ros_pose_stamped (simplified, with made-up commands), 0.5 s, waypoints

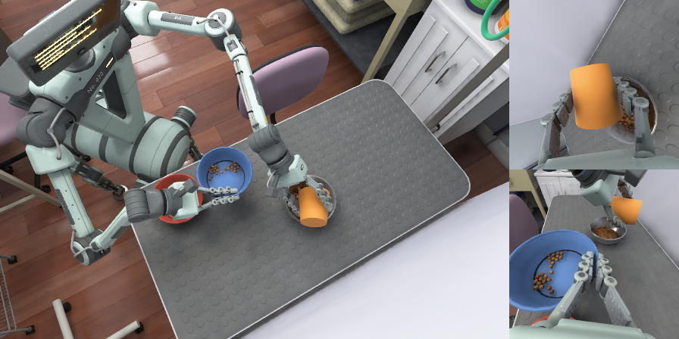R 592 -172 965, 67 54 -50, 55 -82 -15, 5. L 809 -121 955, 71 -26 -66, -71 -28 -65, 72. Camera 734 -392 1779, -13 35 -93, 93 37 1
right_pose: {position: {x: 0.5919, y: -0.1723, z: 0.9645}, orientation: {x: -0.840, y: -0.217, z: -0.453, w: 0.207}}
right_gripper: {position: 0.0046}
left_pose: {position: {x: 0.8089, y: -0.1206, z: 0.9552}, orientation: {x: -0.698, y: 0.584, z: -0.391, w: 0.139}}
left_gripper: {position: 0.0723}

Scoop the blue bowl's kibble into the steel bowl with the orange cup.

right_pose: {position: {x: 0.5942, y: -0.1734, z: 0.9686}, orientation: {x: -0.840, y: -0.227, z: -0.453, w: 0.194}}
right_gripper: {position: 0.0004}
left_pose: {position: {x: 0.8096, y: -0.1191, z: 0.9548}, orientation: {x: -0.698, y: 0.577, z: -0.403, w: 0.131}}
left_gripper: {position: 0.0627}
